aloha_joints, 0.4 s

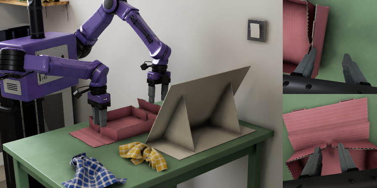R joints 109 33 67 109 -53 -88 26, 447 -83 54, 0 -1 -100, -95 32 0, 37. L joints 141 7 10 92 8 -61 7, 541 204 87, -3 -9 -100, 31 94 -9, 60. Torso joints 662. Base. Camera 1570 -1428 685, -54 79 -28, 83 56 -3
[2.456, 0.128, 0.177, 1.598, 0.131, -1.057, 0.120, 0.63, 1.903, 0.569, 1.174, 1.905, -0.923, -1.534, 0.453, 0.40, 0.662, 0.000, 0.000, 0.000]

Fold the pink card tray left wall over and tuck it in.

[2.453, 0.108, 0.221, 1.621, 0.158, -1.036, 0.142, 0.64, 1.892, 0.566, 1.172, 1.899, -0.929, -1.527, 0.447, 0.43, 0.661, 0.000, 0.000, 0.000]
